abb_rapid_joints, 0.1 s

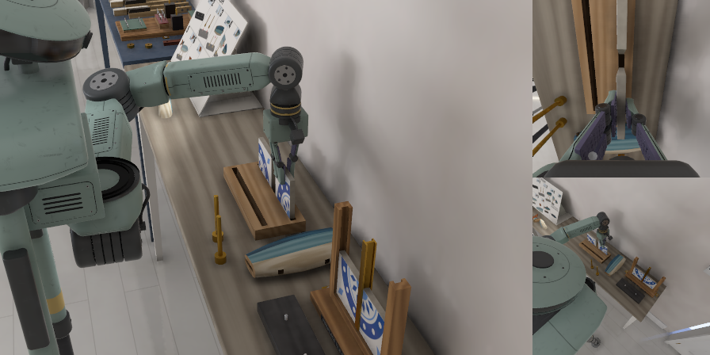R joints -86 101 77 106 76 99 67, 626 245 116, 0 0 -100, 100 0 0, 11. Torso joints 604. Base. Camera 209 -955 916, 25 80 -54, 95 -30 0
MoveAbsJ [-86.2,100.9,77.3,106.3,75.9,98.6,67.4], vmax, fine, tool0;
g_MoveTo 11.5;
Set_torso [604.5];
Set_base [0.0,0.0,0.0];

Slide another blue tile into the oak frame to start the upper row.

MoveAbsJ [-85.3,105.1,72.7,102.8,71.5,102.6,68.0], vmax, fine, tool0;
g_MoveTo 0.0;
Set_base [-0.3,0.2,0.0];
